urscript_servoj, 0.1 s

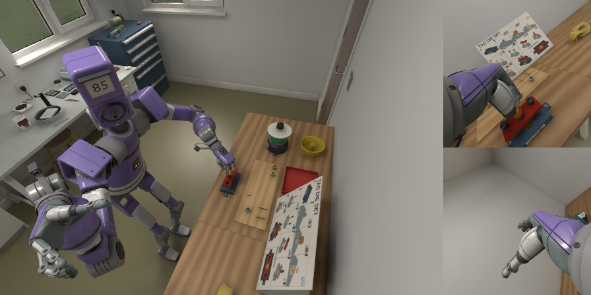R joints 82 43 23 131 22 -99 98, 410 -429 629, 97 20 16, 19 -98 8, 96, tips 15 -12 123, 21 106 124, 4 106 125, -13 107 122. L joints 50 51 -37 130 36 -66 40, 469 127 121, 17 -16 -97, -92 33 -21, 0, tips 21 -44 80, 17 -47 124, 6 -44 75, -10 -40 66. Torso joints 468. Base. Camera 729 -493 1009, -28 63 -72, 94 34 -7
servoj([1.4364, 0.7431, 0.3967, 2.2881, 0.3791, -1.7305, 1.7063]) # right
rq_move(0) # right
set_thumb([0.015, -0.012, 0.123]) # right
set_index([0.021, 0.106, 0.124]) # right
set_middle([0.004, 0.106, 0.125]) # right
set_ring([-0.013, 0.107, 0.122]) # right
servoj([0.8673, 0.8907, -0.6440, 2.2672, 0.6308, -1.1575, 0.6901]) # left
rq_move(255) # left
set_thumb([0.021, -0.044, 0.080]) # left
set_index([0.017, -0.047, 0.124]) # left
set_middle([0.006, -0.044, 0.075]) # left
set_ring([-0.010, -0.040, 0.066]) # left
set_torso([0.468])
set_base([0.000, 0.000, 0.0000])

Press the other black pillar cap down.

servoj([1.4351, 0.7427, 0.3973, 2.2887, 0.3790, -1.7306, 1.7061]) # right
servoj([0.8076, 1.0294, -0.5712, 2.2495, 0.7439, -1.0358, 0.6375]) # left
set_thumb([0.022, -0.044, 0.080]) # left
set_index([0.017, -0.047, 0.125]) # left
set_middle([0.006, -0.043, 0.075]) # left
set_base([0.000, 0.000, 0.0001])
